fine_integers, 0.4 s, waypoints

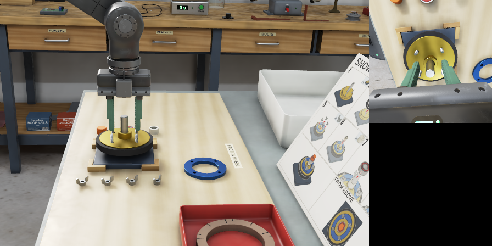R 531 0 90, 0 0 -100, 100 2 0, 45. Base. Camera 581 -1016 500, 7 93 -37, 100 -7 4
53090,-35,8952,-21941,-22479,6,4548,0,0,0

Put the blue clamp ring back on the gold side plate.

55660,-1026,13575,-21937,-22474,22,8548,-4,21,-2
